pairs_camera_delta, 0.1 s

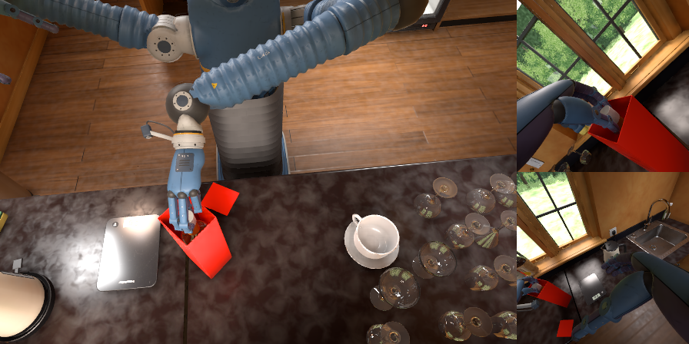R -454 -236 649, 67 64 37, -66 74 -9, 116, tips 15 -27 139, 23 111 142, 6 111 142, -11 111 137. L -149 96 707, 4 80 60, 1 -60 80, 28, tips 15 -22 146, 24 -66 143, 6 -64 142, -9 -36 58. Camera 956, -4 -50 -87

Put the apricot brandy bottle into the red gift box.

R: position x=+0 y=+0 z=+0 rotation rx=-0.1 ry=-0.1 rz=+0.0 | L: position x=+1 y=+9 z=+17 rotation rx=-0.1 ry=-0.1 rz=+0.1 grip=-15 thumb thumb_x=+4 thumb_y=-37 thumb_z=-4 index index_x=-3 index_y=+21 index_z=-8 middle middle_x=+0 middle_y=+16 middle_z=-7 ring ring_x=+0 ring_y=+0 ring_z=+0
